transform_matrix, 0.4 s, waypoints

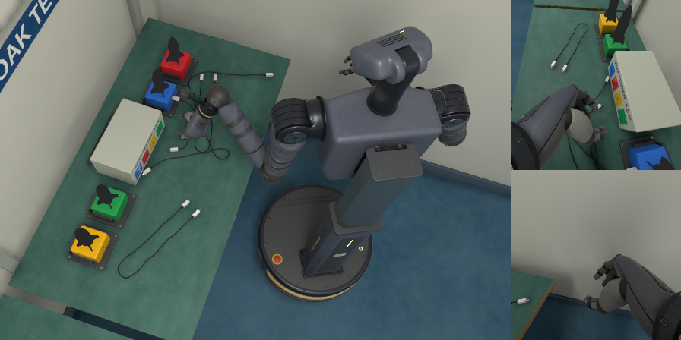R 452 -79 143, 32 56 -76, 87 -50 -1, 23, tips 15 21 125, 15 73 125, 6 44 74, -10 40 66, -21 40 59. L 268 539 141, 50 45 -74, 87 -29 41, 23, tips 15 -20 124, 15 -73 125, 6 -44 74, -10 -40 66, -21 -39 59. Base. Camera -563 477 1635, 39 -10 -91, -14 -99 5
right matrix: 0.384 0.867 0.317 0.452 0.661 -0.498 0.561 -0.079 0.644 -0.006 -0.765 0.143; gripper: 0.023; thumb: 0.015 0.021 0.125; index: 0.015 0.073 0.125; middle: 0.006 0.044 0.074; ring: -0.010 0.040 0.066; little: -0.021 0.040 0.059
left matrix: 0.027 0.867 0.497 0.268 0.845 -0.286 0.451 0.539 0.534 0.408 -0.741 0.141; gripper: 0.023; thumb: 0.015 -0.020 0.124; index: 0.015 -0.073 0.125; middle: 0.006 -0.044 0.074; ring: -0.010 -0.040 0.066; little: -0.021 -0.039 0.059
base: 0.000 0.000 0.000

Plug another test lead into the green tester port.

right little: -0.021 0.040 0.060
left matrix: 0.000 0.998 0.068 0.257 0.777 -0.042 0.628 0.562 0.630 0.053 -0.775 0.050; gripper: 0.024
